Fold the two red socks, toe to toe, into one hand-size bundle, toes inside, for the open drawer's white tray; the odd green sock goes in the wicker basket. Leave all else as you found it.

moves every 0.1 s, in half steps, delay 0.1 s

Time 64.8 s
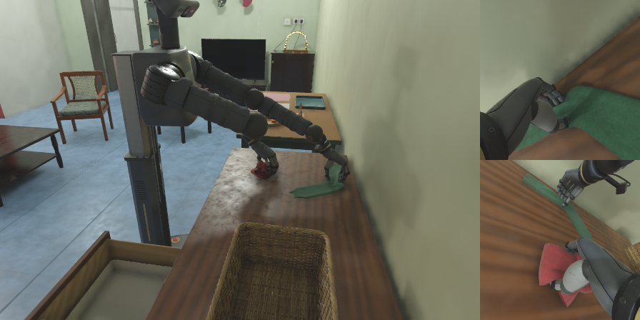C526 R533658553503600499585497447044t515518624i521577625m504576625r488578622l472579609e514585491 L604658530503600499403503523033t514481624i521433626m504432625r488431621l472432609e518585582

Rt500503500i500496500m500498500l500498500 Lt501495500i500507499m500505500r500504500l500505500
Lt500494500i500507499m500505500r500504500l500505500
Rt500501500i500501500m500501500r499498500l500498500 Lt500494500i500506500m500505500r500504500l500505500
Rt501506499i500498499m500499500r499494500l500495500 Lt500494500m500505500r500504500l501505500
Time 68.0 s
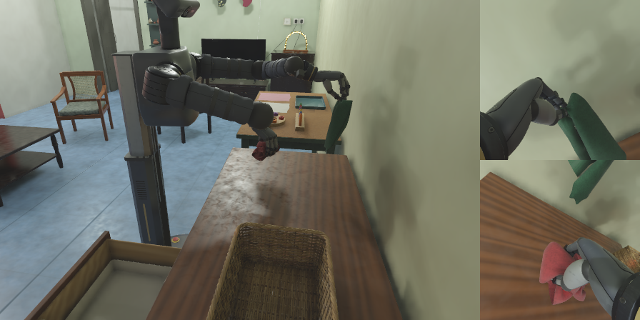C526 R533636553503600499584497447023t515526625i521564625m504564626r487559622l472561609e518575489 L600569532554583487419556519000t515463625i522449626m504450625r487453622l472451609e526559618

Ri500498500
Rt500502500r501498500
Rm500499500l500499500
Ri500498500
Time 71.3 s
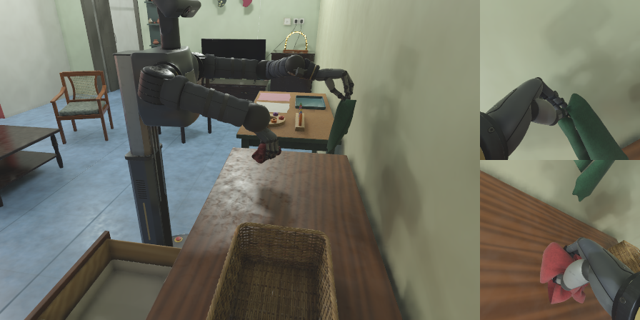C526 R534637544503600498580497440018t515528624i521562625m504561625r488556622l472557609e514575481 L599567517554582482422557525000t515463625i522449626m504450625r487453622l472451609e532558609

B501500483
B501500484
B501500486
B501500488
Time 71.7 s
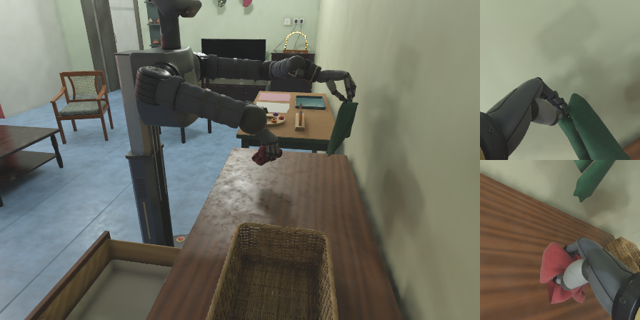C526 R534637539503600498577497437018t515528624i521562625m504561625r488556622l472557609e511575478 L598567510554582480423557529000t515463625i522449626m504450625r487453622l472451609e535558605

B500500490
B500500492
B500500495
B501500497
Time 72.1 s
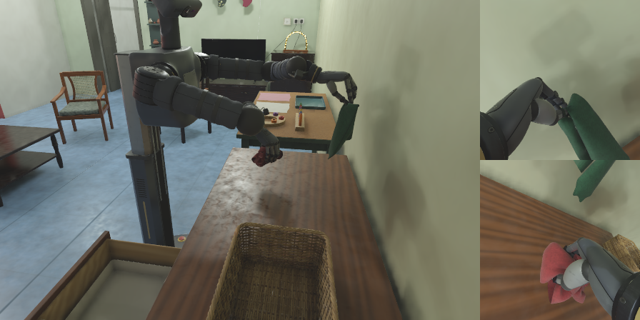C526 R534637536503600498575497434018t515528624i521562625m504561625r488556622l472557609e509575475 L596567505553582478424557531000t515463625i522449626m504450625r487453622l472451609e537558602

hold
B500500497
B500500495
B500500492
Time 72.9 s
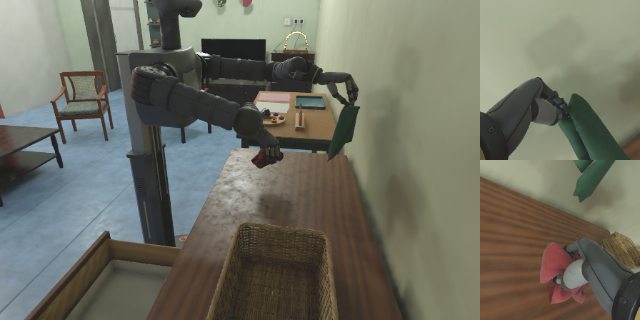C526 R534637531502600498572497431018t515528624i521562625m504561625r488556622l472557609e506575471 L595567497552582476425557534000t515463625i522449626m504450625r487453622l472451609e540558596

B501500484
B501500483
B501500483
B501500483
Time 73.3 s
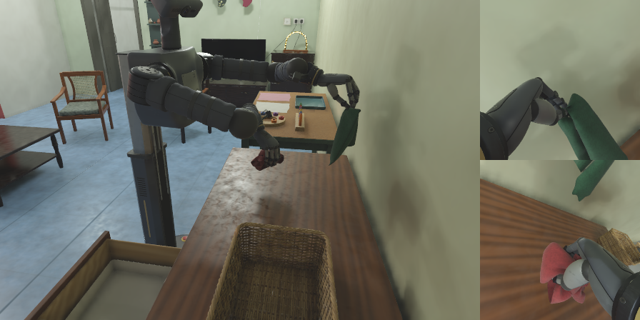C526 R533637526502600498569497428018t515528624i521562625m504561625r488556622l472557609e504575468 L593567490551582474427557537000t515463625i522449626m504450625r487453622l472451609e542558592

B501500484
B501500485
B501500487
B500500489
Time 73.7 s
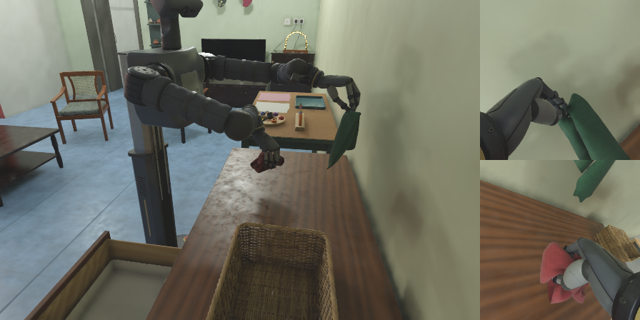C526 R533637521502600498566497425018t515528624i521562625m504561625r488556622l472557609e500575464 L591567482550582471429557541000t515463625i522449626m504450625r487453622l472451609e545558586

B500500491
B500500494
B501500496
hold
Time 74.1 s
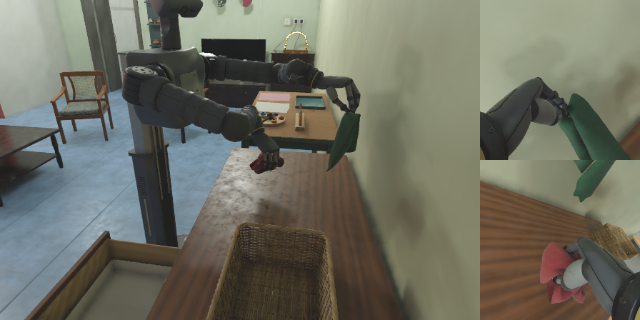C526 R532637519502600498564497423018t515528624i521562625m504561625r488556622l472557609e498575462 L589567478549582470430557542000t515463625i522449626m504450625r487453622l472451609e546558583

B500500498
B500500496
B500500493
B501500491
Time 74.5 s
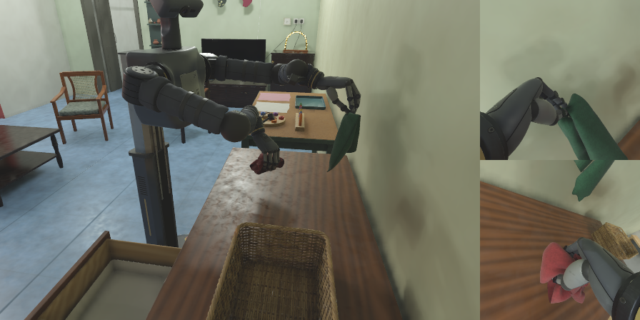C526 R532637518502600498563497422018t515528624i521562625m504561625r488556622l472557609e497575461 L588567476548582469430557543000t515463625i522449626m504450625r487453622l472451609e547558581

B501500489
B501500486
B501500484
B501500484
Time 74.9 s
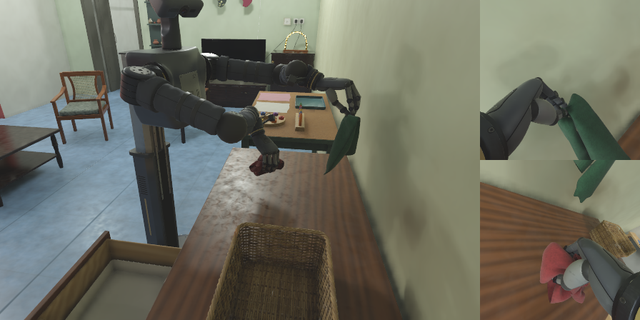C526 R531637514502600498560497420018t515528624i521562625m504561625r488556622l472557609e495575459 L587567471547582468432557546000t515463625i522449626m504450625r487453622l472451609e548558578

B501500484
B501500483
B501500483
B501500483
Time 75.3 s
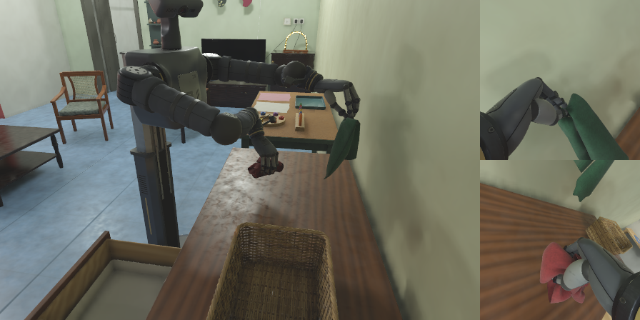C526 R530637508502600497556497417018t515528624i521562625m504561625r488556622l472557609e490575455 L582567462546582465434557549000t515463625i522449626m504450625r487453622l472451609e550558570

B501500484
B501500486
B500500488
B500500490
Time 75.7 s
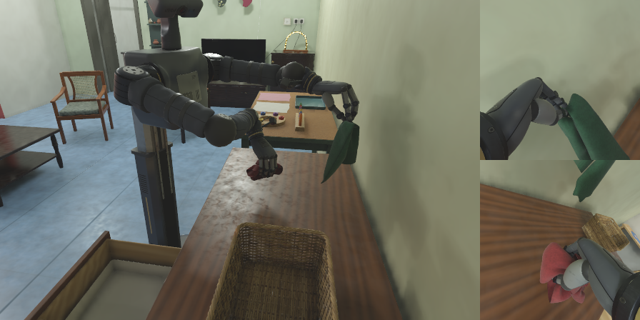C526 R528637503502600497552497415018t515528624i521562625m504561625r488556622l472557609e487575452 L579567455544582463437557552000t515463625i522449626m504450625r487453622l472451609e551558565

B500500493
B501500495
hold
B500500498
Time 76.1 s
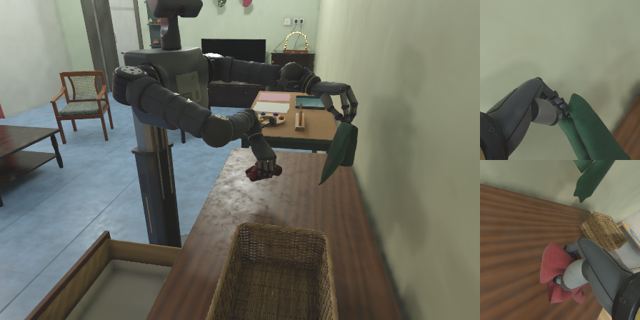C526 R528637502502600497551497414018t515528624i521562625m504561625r488556622l472557609e485575451 L577567452543582463438557553000t515463625i522449626m504450625r487453622l472451609e552558563

B500500498
L499498502 B500500495
B501500492
B501500489
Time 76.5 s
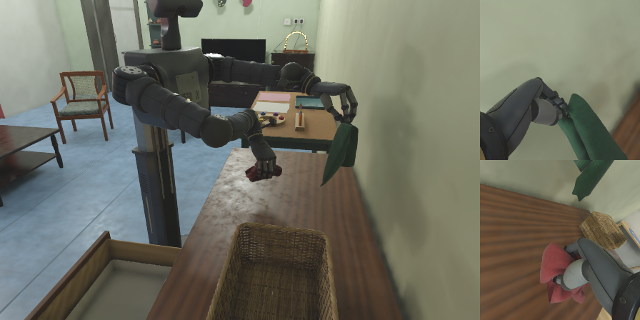C526 R527637501502600497550497413018t515528624i521562625m504561625r488556622l472557609e484575451 L576567451543582462438557554000t515463625i522449626m504450625r487453622l472451609e552558561

B501500487
R500500500 B500500485
B501500484
B501500484
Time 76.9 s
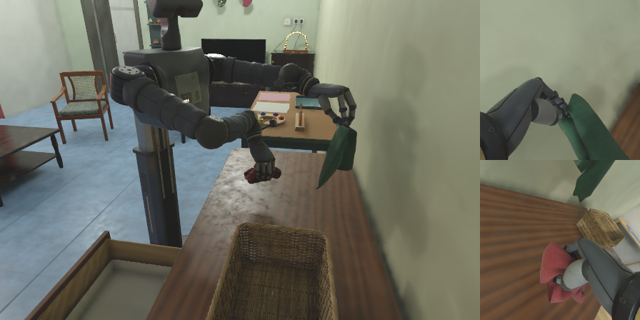C526 R526637497502600497547497412018t515528624i521562625m504561625r488556622l472557609e481575449 L573567445541582461440557556000t515463625i522449626m504450625r487453622l472451609e553558557

B501500483
B501500483
B501500483
B501500484
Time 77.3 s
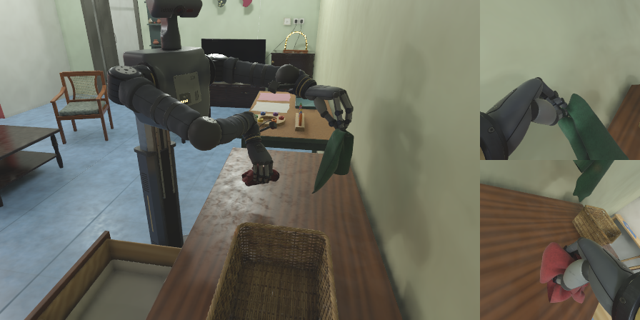C526 R524637491501600497542497409018t515529624i521562625m504561625r488556622l472557609e476575446 L568567437539582458443557559000t515463625i522449626m504450625r487453622l472451609e554558549

B501500485
B501500486
B501500488
B500500491
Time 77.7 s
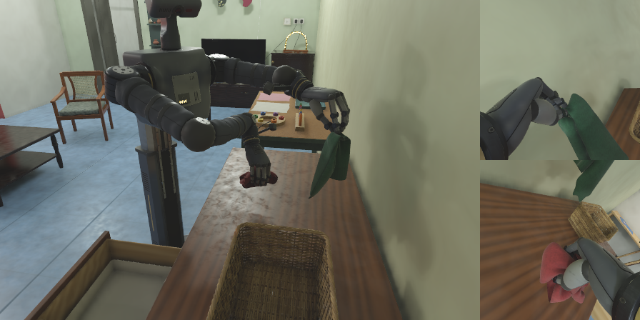C526 R522637487501600497538497408018t515529624i521562625m504561625r488556622l472557609e473575444 L564567431538582457446557561000t515463625i522449626m504450625r487453622l472451609e554558545

B500500493
B500500495
hold
B500500499
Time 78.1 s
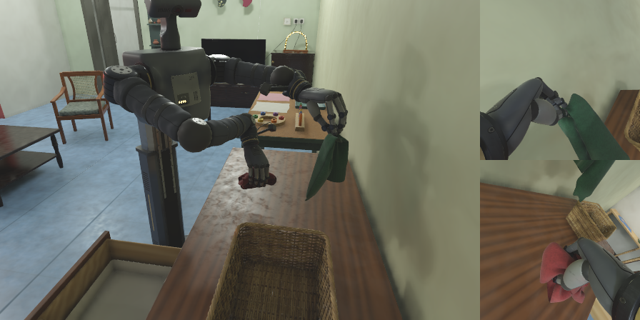C526 R520637486501600497536497407018t515529624i521562625m504561625r488556622l472557609e470575443 L562567429537582456447557562000t515463625i522449626m504450625r487453622l472451609e554558542

B500500497
B501500494
B501500491
B501500489
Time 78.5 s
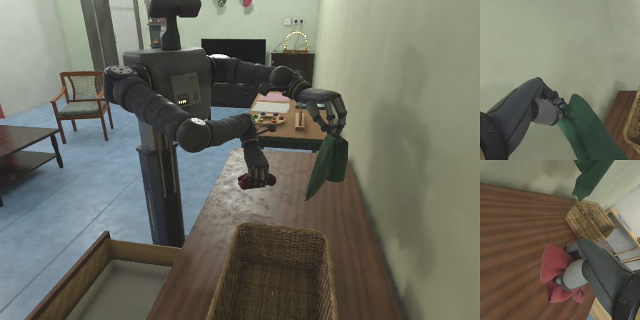C526 R520637485501600497535497406018t515529624i521562625m504561625r488556622l472557609e469575442 L560567427536582456448557563000t515463625i522449626m504450625r487453622l472451609e554558541

B500500487
B501500486
B501500484
B501500483
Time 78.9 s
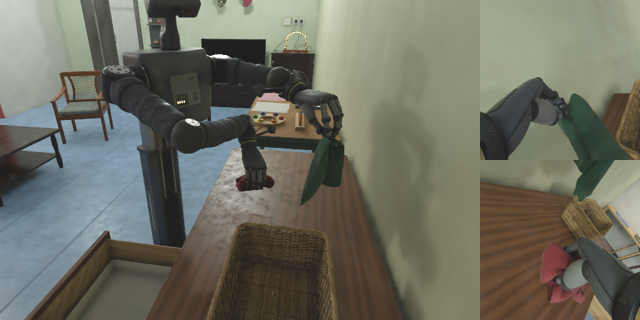C526 R517637480501600497531497405018t515529624i521562625m504561625r488556622l472557609e465575440 L555567421534582454451557565000t515463625i522449626m504450625r487453622l472451609e554558534

B501500483
B501500483
B501500483
B501500484
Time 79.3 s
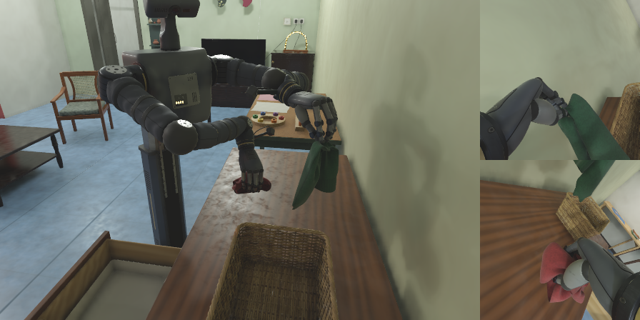C526 R514637475501600497526497403018t515529624i521562625m504561625r488556622l472557609e460575438 L549567415532582452454557568000t515463625i522449626m504450625r487453622l472451609e554558528

B501500485
B501500487
B501500489
B500500491
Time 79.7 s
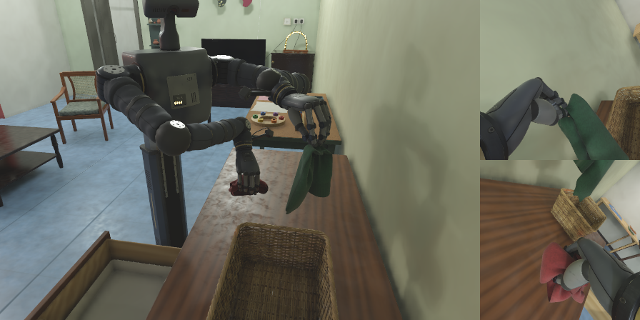C526 R512637472501600497523497403018t515529624i521562625m504561625r488556622l472557609e457575437 L545567410530582451457557569000t515463625i522449626m504450625r487453622l472451609e553558524

B500500493
hold
B500500499
B500500498
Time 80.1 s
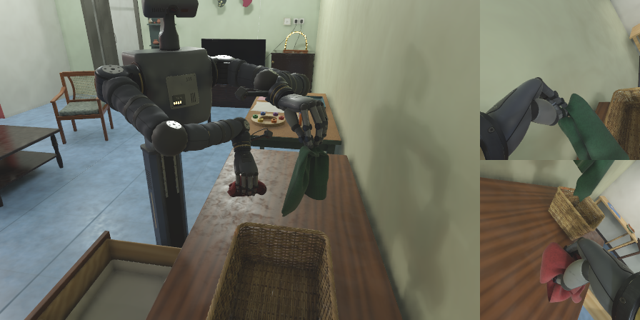C526 R511637471501600497521497402018t515529624i521562625m504561625r488556622l472557609e454575437 L542567408529582451458557570000t515463625i522449626m504450625r487453622l472451609e553558521

B501500496
B501500493
B500500491
B500500488
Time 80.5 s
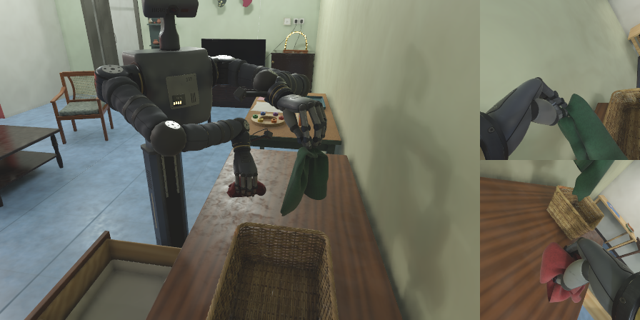C526 R510637469501600497519497402018t515529624i521562625m504561625r488556622l472557609e453575436 L540567406528582450459557571000t515463625i522449626m504450625r487453622l472451609e553558519

B501500486
B501500485
B501500484
B501500483
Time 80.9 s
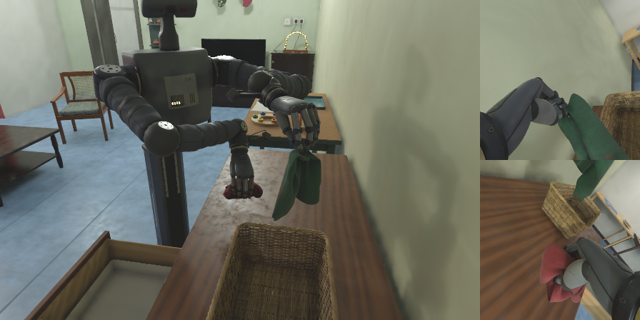C526 R507637466501600497515497401018t515529624i521562625m504561625r488556622l472557609e449575435 L535567402527582449462557572000t515463625i522449626m504450625r487453622l472451609e552558515

B501500483
B501500483
B501500484
B501500484
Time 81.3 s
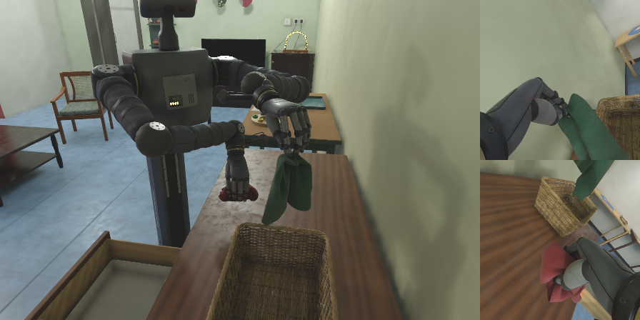C526 R503637462501600497510497401018t515529624i521562625m504561625r488556622l472557609e443575434 L527567396524582448466557574000t515463625i522449626m504450625r487453622l472451609e550558507

B501500486
B501500488
B501500490
B500500492
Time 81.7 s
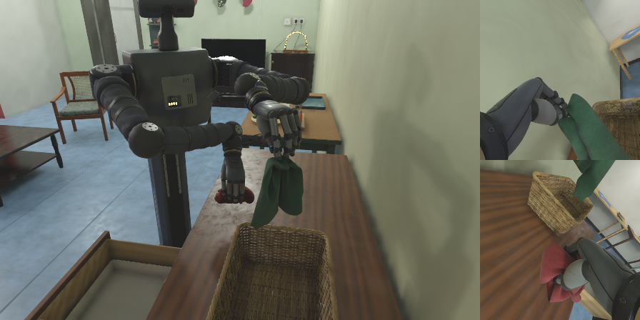C526 R500637459500600497506497400018t515529624i521562625m504561625r488556622l472557609e440575433 L522567392522582447468557576000t515463625i522449626m504450625r487453622l472451609e549558503

B500500495
hold
B500500498
B500500494
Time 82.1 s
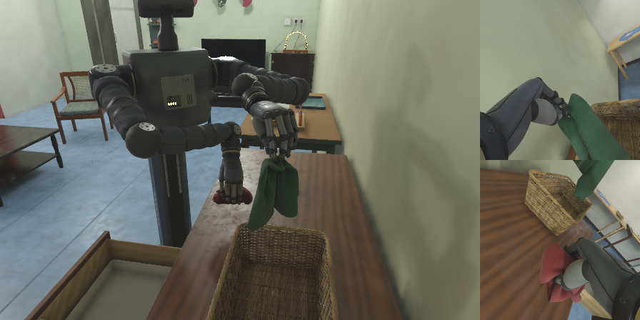C526 R499637458500600497505497400018t515529624i521562625m504561625r488556622l472557609e438575433 L520567391521582447469557576000t515463625i522449626m504450625r487453622l472451609e549558501

B501500489
B501500487
B501500488
B501500491
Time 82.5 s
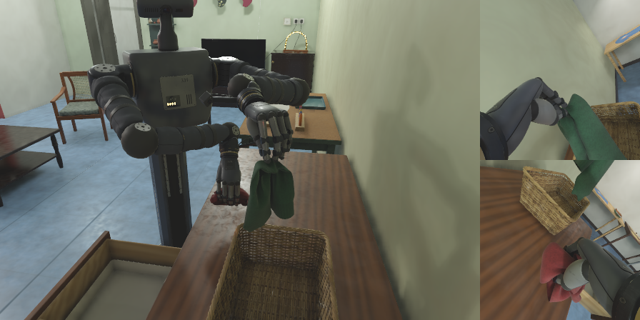C526 R497637456500600497502497400018t515529624i521562625m504561625r488556622l472557609e435575433 L516567388520582446472557577000t516463625i522449626m504450625r487453622l472451609e548558498

hold
hold
hold
hold
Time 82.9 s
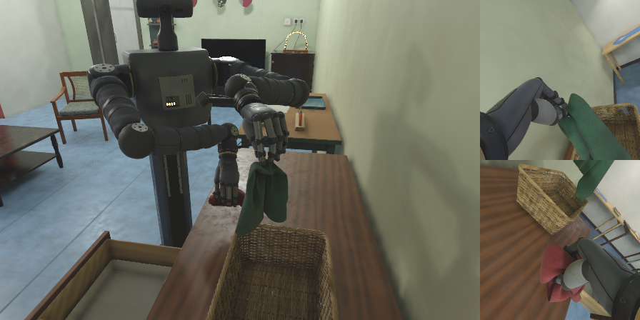C526 R496637455500600497501497400018t515529624i521562625m504561625r488556622l472557609e434575433 L514567387519582446473557577000t516463625i522449626m504450625r487453622l472451609e547558496

hold
hold
hold
hold
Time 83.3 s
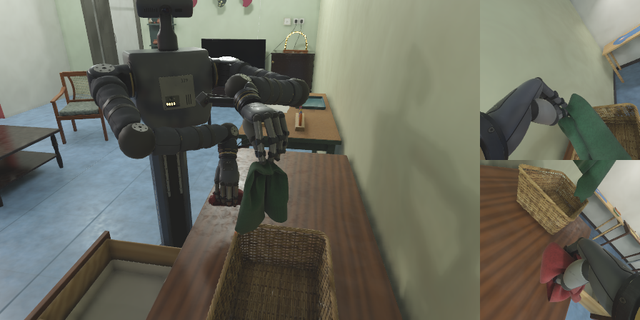C526 R496637455500600497501497400018t515529624i521562625m504561625r488556622l472557609e434575433 L514567387519582446473557577000t516463625i522449626m504450625r487453622l472451609e547558496

hold
hold
hold
hold
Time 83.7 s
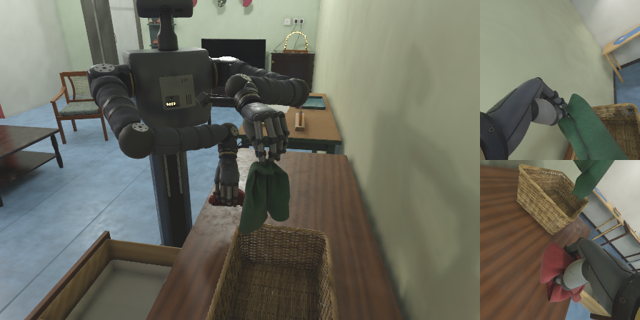C526 R496637455500600497501497400018t515529624i521562625m504561625r488556622l472557609e434575433 L514567387519582446472557577000t516463625i522449626m504450625r487453622l472451609e547558496

hold
hold
hold
hold
